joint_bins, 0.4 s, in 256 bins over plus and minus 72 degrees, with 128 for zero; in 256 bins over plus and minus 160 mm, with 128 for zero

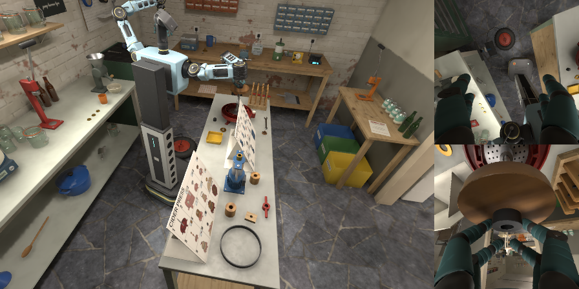R joints 135 76 -134 128 -111 114 -137, 370 -436 302, 0 -65 -76, 100 -1 0, 39, tips 18 -27 131, 19 29 131, -19 13 127, -19 -12 127. L joints -4 140 35 97 -35 102 -58, 368 257 534, 0 0 -100, 0 -100 0, 112, tips 19 66 131, 19 -66 131, -19 -66 131, -19 66 131. Torso joints 810. Base. Camera -1061 -965 1022, 68 33 -66, 48 -88 6

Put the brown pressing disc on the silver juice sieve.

120 128 126 128 123 122 132 55 128 128 128 128 128 128 128 128 128 128 128 128 128 128 128 128 128 128 128 255 128 128 128 128 128 128 128 128 128 128 128 128 128 128 128 128
